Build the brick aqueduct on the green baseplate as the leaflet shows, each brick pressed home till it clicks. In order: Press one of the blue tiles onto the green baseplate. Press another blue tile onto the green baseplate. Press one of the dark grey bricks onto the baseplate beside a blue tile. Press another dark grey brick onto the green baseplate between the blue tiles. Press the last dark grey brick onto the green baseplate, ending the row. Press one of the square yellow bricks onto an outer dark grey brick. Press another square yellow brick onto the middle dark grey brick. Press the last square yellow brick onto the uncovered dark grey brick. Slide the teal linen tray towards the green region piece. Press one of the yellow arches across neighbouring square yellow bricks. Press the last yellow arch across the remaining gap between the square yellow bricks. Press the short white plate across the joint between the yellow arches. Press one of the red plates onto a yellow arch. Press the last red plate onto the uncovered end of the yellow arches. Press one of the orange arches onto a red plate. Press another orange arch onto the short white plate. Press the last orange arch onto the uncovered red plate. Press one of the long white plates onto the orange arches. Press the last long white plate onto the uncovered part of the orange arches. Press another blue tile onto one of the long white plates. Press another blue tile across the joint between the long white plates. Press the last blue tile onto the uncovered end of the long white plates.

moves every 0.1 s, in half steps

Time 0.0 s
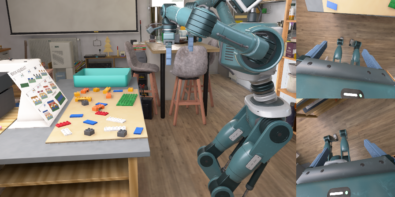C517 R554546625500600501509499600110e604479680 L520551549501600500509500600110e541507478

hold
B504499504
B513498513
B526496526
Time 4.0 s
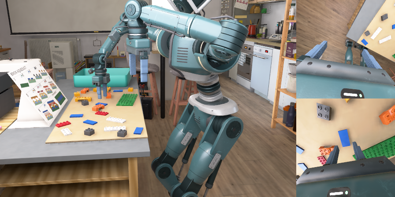C517 R429611620500600500542500591044e468505660 L489551473500600500466500594110e553516439

R489516506
R497504502500502500500
hold
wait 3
R502500499
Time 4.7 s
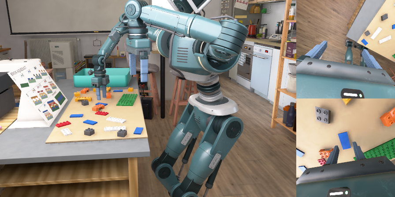C517 R428612621500600500544500590044e467507660 L489551473500600501466499594110e553516439

hold
hold
hold
R497508500500498500500
R496516498
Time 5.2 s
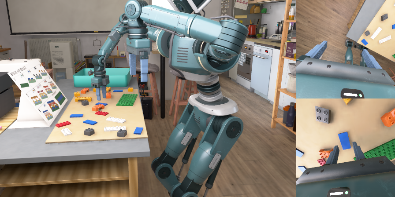C517 R428613621500600500543500590044e467507660 L489551473500600501466499594110e553516439

R496526498500498500500
R497532500
R500532500
R500524500
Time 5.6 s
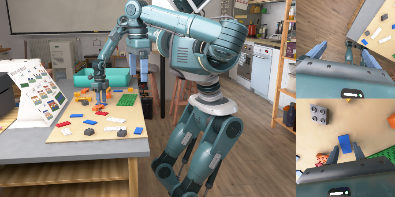C517 R428619620500600500542500591044e464510658 L489551473500600500466500594110e553516439

R500512500
hold
R500500500
hold
R500500500500500500460
R500500500500500500460
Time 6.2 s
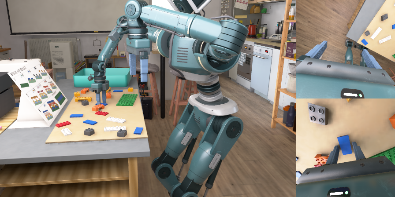C517 R428620620500600500542500591039e464511657 L489551473500600501466499594110e553516439

R500500500500500500460
R500500500500500500466
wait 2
R501498502
R506488505500506500500
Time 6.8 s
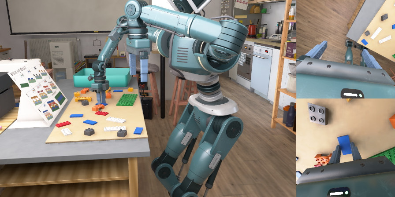C517 R428620620500600500542500591031e464511657 L489551473500600501466499594110e553516439

R511476512500514500500
R523470520500524500500
R532472529502532499500
R538478534502536499500
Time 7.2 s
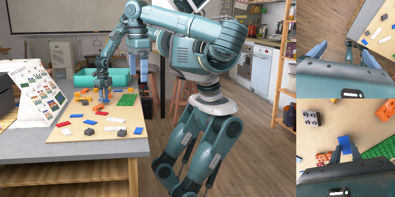C517 R432615624500600500556500583031e469506662 L489551473500600501466499594110e553516439

R539482536502536499500
R539486536500538500500
R540488537500538500500
R540490537502536499500
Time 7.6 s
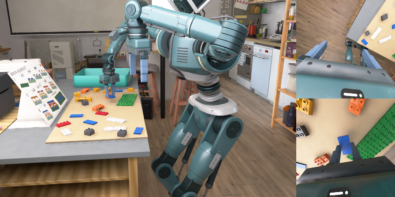C517 R441611632499600500576501564031e476502669 L489551473500600501466499594110e553516439

R542492536502536499500e534476519
R542496536502538499500
R542498536502538499500
R540500537500536500500
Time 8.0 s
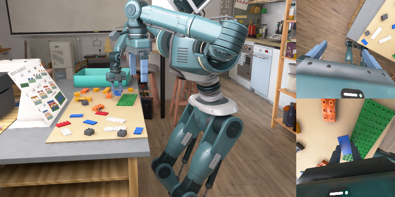C517 R450610639500600500591500541031e483498673 L489551473500600501466499594110e553516439

R540502537500536500500
R540504537500536500500
R540508537502538499500
R539514536502538499500e509484496
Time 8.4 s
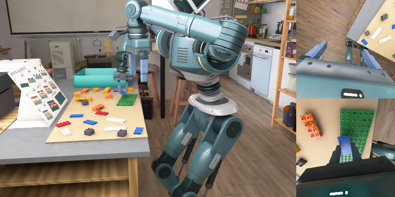C517 R458611647500600500599500515031e489494675 L489551473500600501466499594110e553516439

R537518532502536499500e504488495
R530522527499528498500e498498497
R522522519499522498500e494504499
R510514510500512500500e496504501
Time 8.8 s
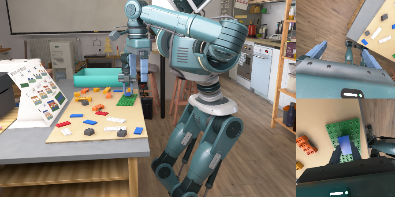C517 R465615653500600500600500494031e489493674 L489551473500600500466499594110e553516439

hold
hold
R500508500
R500514500
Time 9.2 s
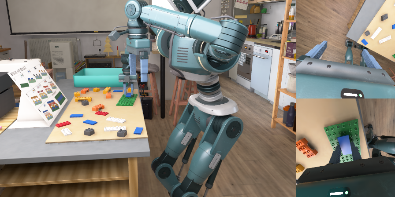C517 R465617653500600500600500492031e489494674 L489551473500600501466499594110e553516439

R499512498
R496504498
R499504498
R502504499
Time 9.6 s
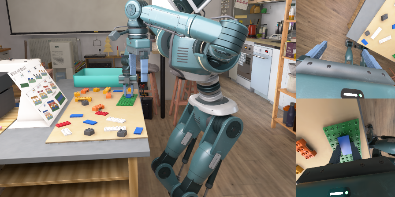C517 R465618653500600500600500492031e488495675 L489551473500600501466499594110e553516439

R502506499
R500510500
hold
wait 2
R500504500
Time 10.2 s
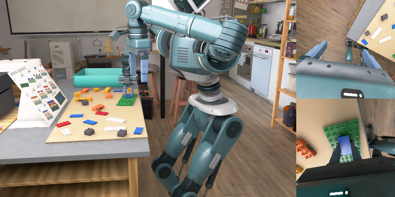C517 R465618653500600500600500492031e488495675 L489551473500600501466499594110e553516439

R500500500500500500510
R500500500500500500509
hold
hold
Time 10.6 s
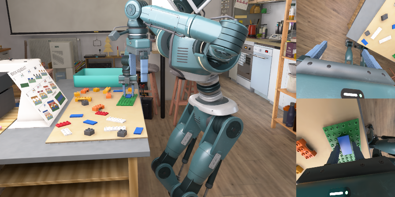C517 R465618653500600500600500492040e488495675 L489551473500600501466499594110e553516439

R500498500
R500494500
R500488500
hold
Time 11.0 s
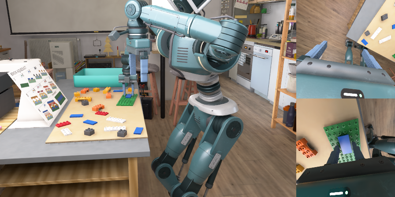C517 R465616653500600500600500492040e488494674 L489551473500600501466499594110e553516439

R500496500
hold
R500500500500500500472
hold
hold
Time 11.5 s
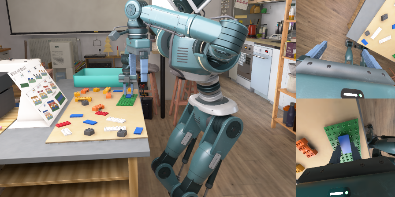C517 R465616653500600500600500492026e489494674 L489551473500600501466499594110e553516439

hold
hold
hold
R500504500
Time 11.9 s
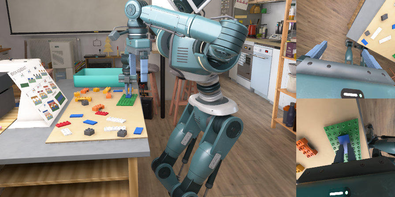C517 R465616653500600500600500492012e489494674 L489551473500600501466499594110e553516439

R500512500
R500520500
R500526500
R501532502
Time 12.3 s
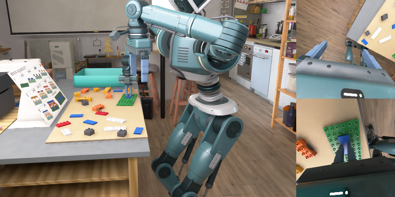C517 R465618653499600501600501492012e487496675 L489551473500600501466499594110e553516439

R501534502
R501536502
hold
R497504502499500498500
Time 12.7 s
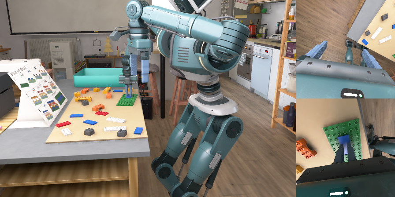C517 R465618653499600501600501492012e487496675 L489552472500600501466499594110e553516439

hold
hold
hold
hold
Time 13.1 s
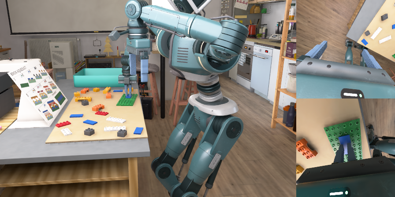C517 R464618653499600501600501492012e488496675 L489551473500600501466499594110e553516439

R497496490
R494486475497500500500
R488478447
R486478428499502498500
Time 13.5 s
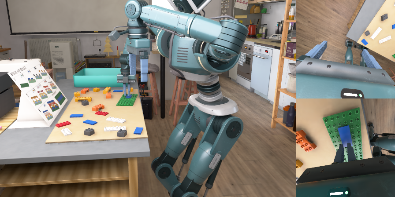C517 R463615646500600500600500492012e487495674 L489551473500600500466500594110e553516439

R491486447e496520511
Re520536540
Re533548555
Re535552551
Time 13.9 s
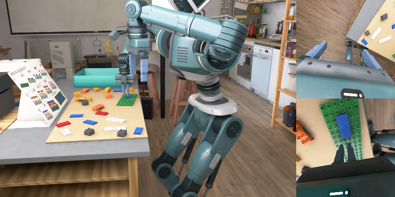C517 R462614641500600500600500491012e490501680 L489551473500600500466500594110e553516439

R498500501501500502500e532552543
Re530550537
Re530548533 L500500500
Re525546526
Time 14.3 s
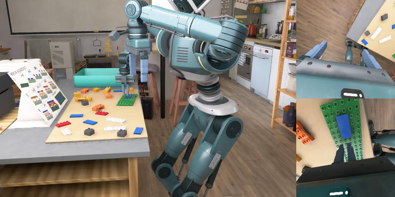C517 R462614641500600500600500491012e497514689 L489551473500600501466499594110e553516439

Re520540520
R498500501e518536517
Re519534516
Re517530512
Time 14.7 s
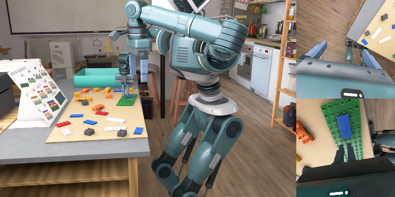C517 R462614641500600500600500491012e500520692 L489551473500600501466499594110e553516439

Re512522509
Re512520509
hold
R500500500e510518507
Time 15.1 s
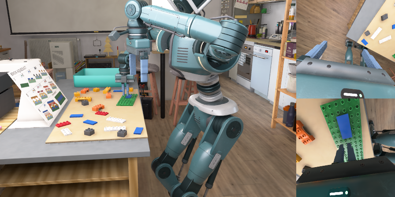C517 R462614641500600500600500491012e502524693 L489551473500600501466499594110e553516439

Re510520507
hold
Re505512504
hold
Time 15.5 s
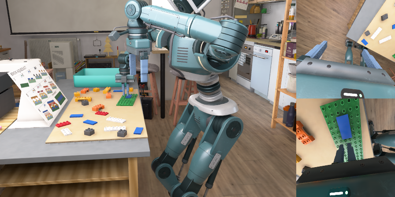C517 R462614641500600500600500491012e504527694 L489551473500600501466499594110e553516439

Re506514505
hold
Re507512502 Le502500499
R500500500
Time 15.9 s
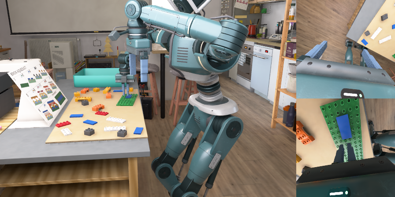C517 R462614641500600500600500491012e505530695 L489551473500600501466499594110e553516439

R498496484500500500532
R497490445
R495486409
R495486394500502500500e416542461 Le500502500
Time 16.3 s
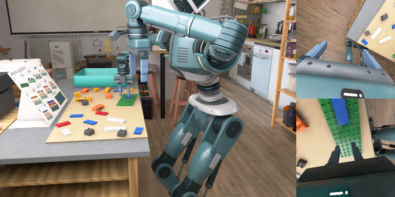C517 R461612628500600500600500491040e498535692 L489551473500600500466500594110e553516439

R500488393
R503486393
R510490393500502500500
R510490393
